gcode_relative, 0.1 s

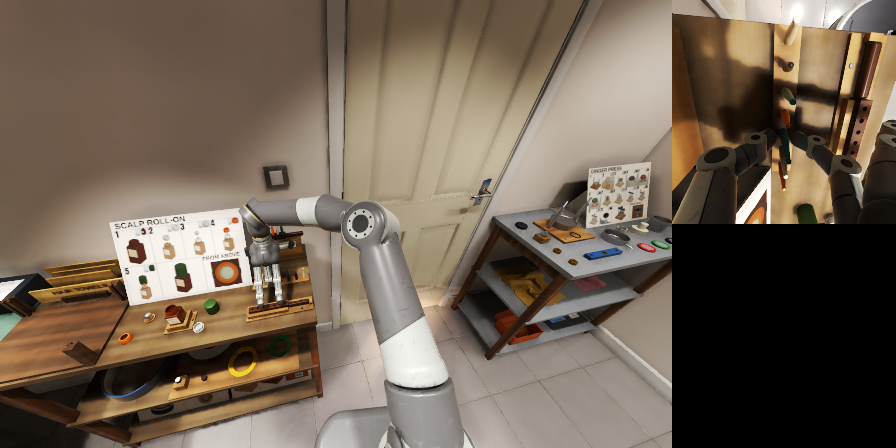R 594 346 46, -9 -1 -100, -99 -13 9, 17, tips 0 -22 176, 30 123 159, 0 19 178, -30 123 159. Base. Camera 26 150 721, 79 -7 -61, -8 -100 0

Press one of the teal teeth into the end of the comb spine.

G91 G1 X0.0 Y0.0 Z0.0 A0.0 B0.0 C0.0 S14.4
M100 (thumb) 0.0 2.1 0.8
M100 (middle) 0.0 -1.4 -0.1
